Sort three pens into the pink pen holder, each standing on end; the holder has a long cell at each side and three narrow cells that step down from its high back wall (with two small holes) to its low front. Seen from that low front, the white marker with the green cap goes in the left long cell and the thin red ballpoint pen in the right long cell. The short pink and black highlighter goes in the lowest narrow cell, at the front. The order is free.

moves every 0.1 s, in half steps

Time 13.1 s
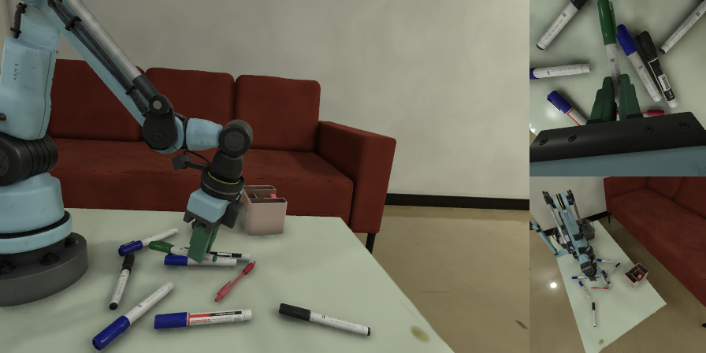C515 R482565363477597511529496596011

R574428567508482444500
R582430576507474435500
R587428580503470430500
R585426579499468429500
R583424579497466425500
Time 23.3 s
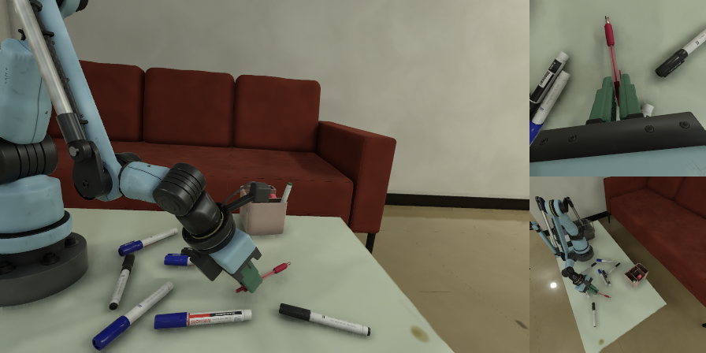C515 R505571353541582540570500429011

R523446535483478496500
R544448560468462494500
R556450580456452490500
R562452588450448485500
R562450591448448481500
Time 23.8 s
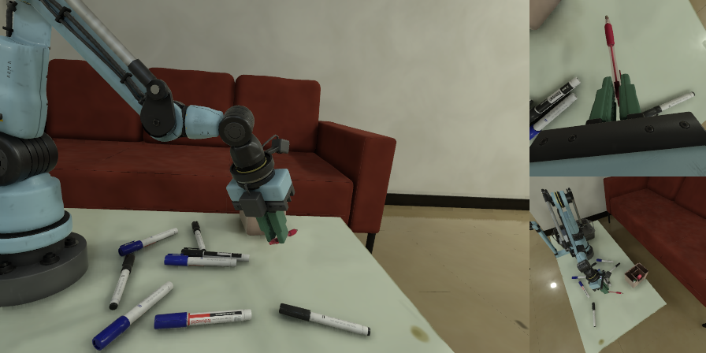C515 R518558371535591523590474464011

R564448592447446477500
R560446591445446475500
R556442593445446475500
R549440598444446474500
R538438602442446476500
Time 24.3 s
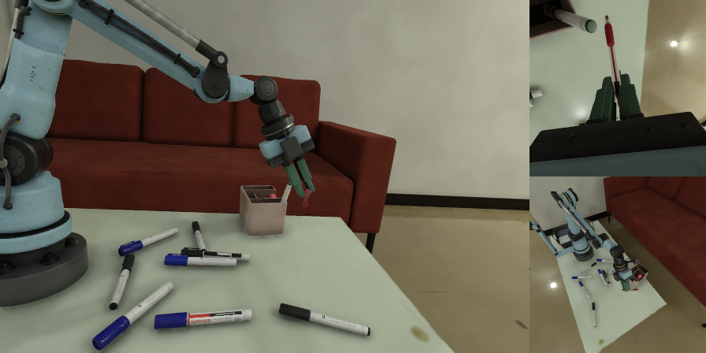C515 R532543395550587498584453527011

R523440604440446476500
R507442604438446480500
R484448607436448483500
R466456604436452486500
R446466603434454489500
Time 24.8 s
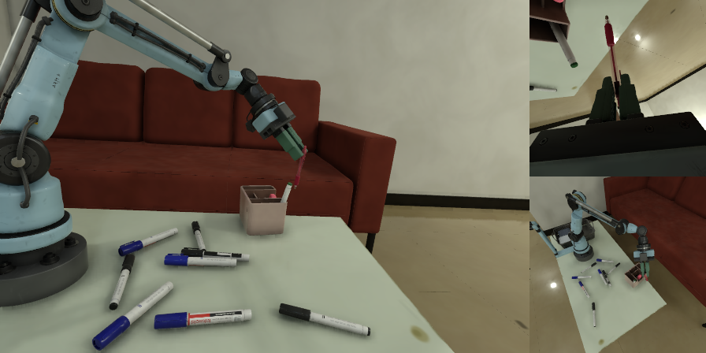C515 R529529423568571480551475582011

R432476594435458493500
R425490584444466495500
R431500570453474497500
R450504547468482497500
R469504528480490499500
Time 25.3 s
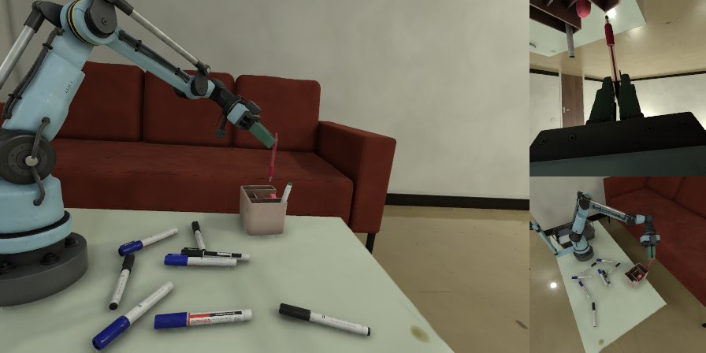C515 R513528441577557471528511595011

R485504511
R496502505
R500500500500500500500
hold
R500502500
R500508500
